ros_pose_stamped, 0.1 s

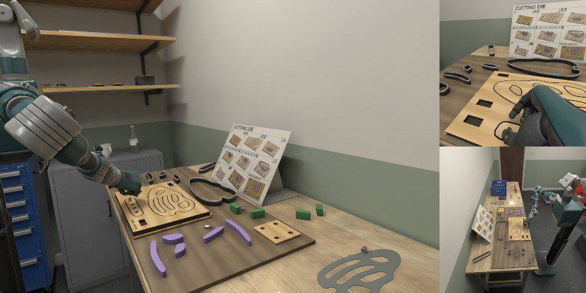R 344 -97 75, 2 63 -77, 100 -1 2, 10, tips 15 29 124, 15 65 125, 7 43 73, -10 41 66, -21 39 59. Base. Camera 194 -1117 416, 46 86 -19, 87 -48 -5
pose: {position: {x: 0.3441, y: -0.0967, z: 0.0746}, orientation: {x: -0.668, y: -0.664, z: -0.246, w: 0.231}}
gripper: {position: 0.0097}
thumb: {thumb_x: 0.0148, thumb_y: 0.0291, thumb_z: 0.1242}
index: {index_x: 0.0152, index_y: 0.0648, index_z: 0.1252}
middle: {middle_x: 0.0066, middle_y: 0.0427, middle_z: 0.0730}
ring: {ring_x: -0.0097, ring_y: 0.0406, ring_z: 0.0658}
little: {little_x: -0.0212, little_y: 0.0391, little_z: 0.0593}
base: {forward: 0.0000, left: 0.0000, turn_left: 0.000}

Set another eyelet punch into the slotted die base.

pose: {position: {x: 0.3444, y: -0.0965, z: 0.0936}, orientation: {x: -0.667, y: -0.664, z: -0.246, w: 0.231}}
gripper: {position: 0.0096}
thumb: {thumb_x: 0.0148, thumb_y: 0.0286, thumb_z: 0.1249}
index: {index_x: 0.0159, index_y: 0.0636, index_z: 0.1250}
middle: {middle_x: 0.0066, middle_y: 0.0435, middle_z: 0.0737}
ring: {ring_x: -0.0097, ring_y: 0.0407, ring_z: 0.0662}
little: {little_x: -0.0209, little_y: 0.0391, little_z: 0.0593}
base: {forward: 0.0000, left: 0.0001, turn_left: 0.000}
